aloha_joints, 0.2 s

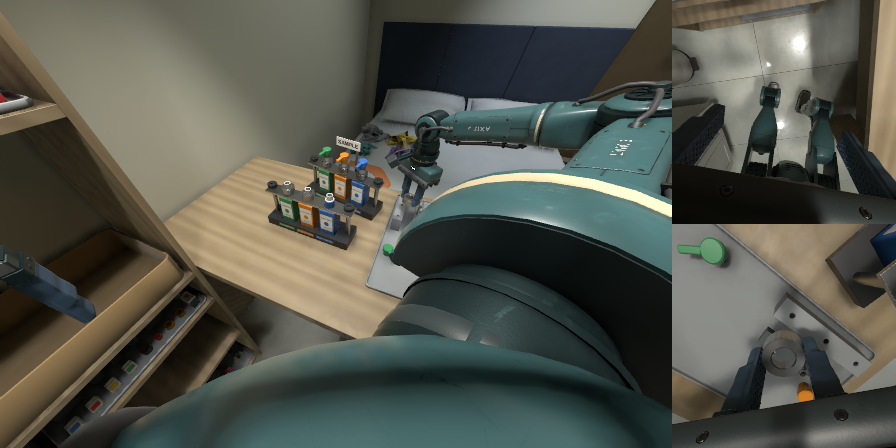R joints 50 103 -68 96 -83 72 -79, 302 -583 133, 1 1 -100, 96 -29 1, 37. L joints 155 26 -132 120 -40 67 -119, 334 112 331, 0 0 -100, 0 -100 0, 110. Torso joints 416. Base. Head -45 45. Camera 87 -58 546, 50 -50 -71, -71 -71 0
[2.698, 0.455, -2.297, 2.091, -0.689, 1.165, -2.084, 1.00, 0.869, 1.797, -1.179, 1.683, -1.446, 1.249, -1.379, 0.33, 0.416, 0.000, 0.000, 0.000, -0.786, 0.784]

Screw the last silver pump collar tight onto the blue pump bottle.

[2.698, 0.456, -2.298, 2.091, -0.689, 1.165, -2.084, 1.00, 0.889, 1.728, -1.087, 1.725, -1.491, 1.354, -1.574, 0.30, 0.416, 0.000, 0.000, 0.000, -0.784, 0.784]
